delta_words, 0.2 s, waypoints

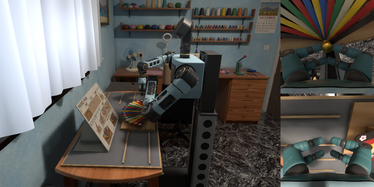R 20 550 1631, 0 100 0, -3 0 -100, 13, tips 19 -15 109, 19 14 109, -19 15 109, -19 -15 109. L 89 585 1341, 0 100 0, 30 0 95, 17, tips 19 17 108, 19 -16 108, -19 -6 108, -19 6 108. Base. Camera 662, 0 32 95, 100 -1 0

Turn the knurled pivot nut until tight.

R right 0 tipaway 0 open 1t500500500i500500500m500500500r500501500 L left 3 near 6 cw 23 close 15t500497498i500505497m500505497r500496497 B500500500
